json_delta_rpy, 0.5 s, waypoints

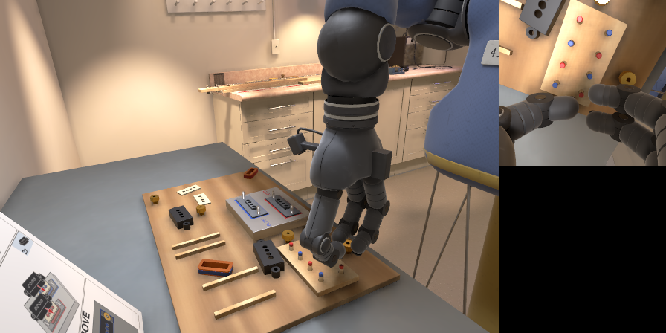R 524 35 51, 0 -1 -100, -92 -39 0, 8, tips 0 -16 158, 15 15 161, -15 15 160. Camera 749 334 319, -30 -89 -36, -94 34 -6

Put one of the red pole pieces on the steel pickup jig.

{"arm": {"position": {"x": -2.1, "y": 10.1, "z": -11.9}, "rotation": {"roll": 0.4, "pitch": -0.2, "yaw": 1.0}, "thumb": {"thumb_x": 0.0, "thumb_y": 0.1, "thumb_z": 0.1}, "index": {"index_x": 0.0, "index_y": 0.2, "index_z": 0.0}, "middle": {"middle_x": 0.0, "middle_y": 0.2, "middle_z": 0.0}}}
